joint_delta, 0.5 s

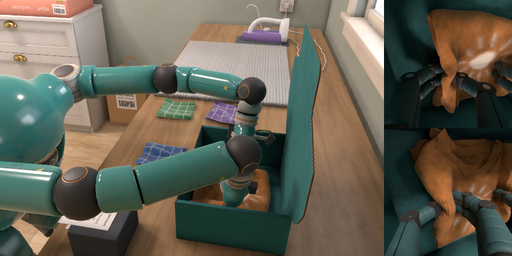R joints 130 38 -76 42 112 -90 -58, 681 -46 787, -9 33 -94, 0 94 33, 3, tips 0 -8 142, 12 12 145, -12 13 145. L joints 126 42 -67 47 -77 94 -53, 680 82 787, -8 -29 -95, 5 -96 28, 2, tips 0 9 143, 12 -10 145, -12 -10 144. Torso joints 231. Base. Camera 728 -644 1382, -20 83 -53, 97 23 0

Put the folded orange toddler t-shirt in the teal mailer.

R494529501564479542521497t500522486i500479490m500479490 L493525500556482463522498t500476485i500518491m500516492 B500500500
